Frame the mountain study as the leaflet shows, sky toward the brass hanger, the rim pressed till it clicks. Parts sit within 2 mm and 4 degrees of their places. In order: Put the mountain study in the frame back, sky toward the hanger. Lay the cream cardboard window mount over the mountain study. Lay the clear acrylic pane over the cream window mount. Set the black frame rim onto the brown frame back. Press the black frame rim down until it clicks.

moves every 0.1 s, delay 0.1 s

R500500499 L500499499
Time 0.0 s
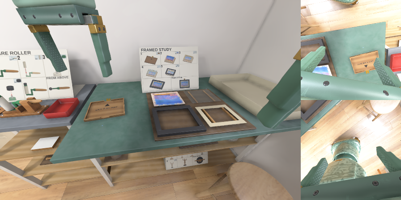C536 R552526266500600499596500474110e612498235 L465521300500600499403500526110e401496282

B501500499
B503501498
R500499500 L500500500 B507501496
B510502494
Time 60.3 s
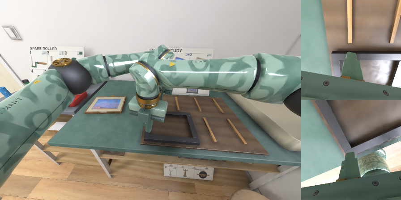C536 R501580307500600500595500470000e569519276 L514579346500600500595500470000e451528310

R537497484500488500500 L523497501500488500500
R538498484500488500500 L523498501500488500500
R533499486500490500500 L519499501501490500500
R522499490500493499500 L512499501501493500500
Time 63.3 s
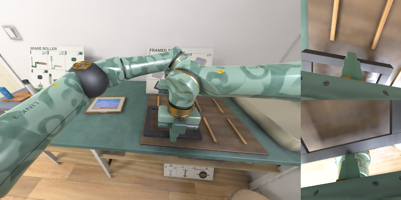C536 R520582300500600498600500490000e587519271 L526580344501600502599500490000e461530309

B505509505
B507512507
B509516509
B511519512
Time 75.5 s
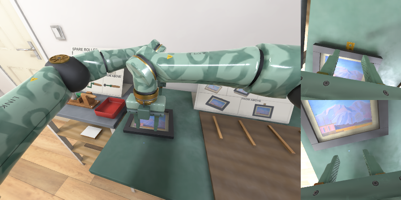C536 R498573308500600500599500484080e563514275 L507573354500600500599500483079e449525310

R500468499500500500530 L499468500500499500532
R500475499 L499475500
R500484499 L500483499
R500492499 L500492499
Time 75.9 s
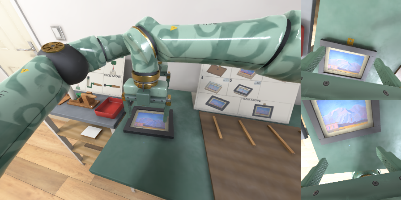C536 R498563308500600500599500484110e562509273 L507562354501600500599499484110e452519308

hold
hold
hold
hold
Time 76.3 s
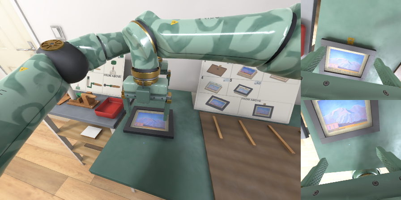C536 R498562308500600500599500484110e562508273 L507562354500600500599500484110e452519308

hold
hold
hold
hold
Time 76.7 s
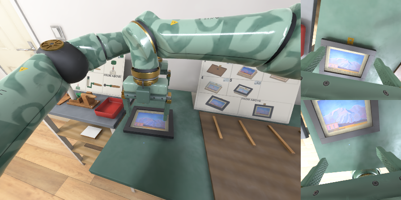C536 R498562308500600500599500484110e562508273 L507562354500600500599500484110e452519308

hold
hold
hold
hold
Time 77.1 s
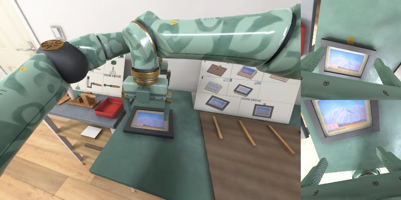C536 R498562308500600500599500484110e562508273 L507562354500600500599500484110e452519308

done
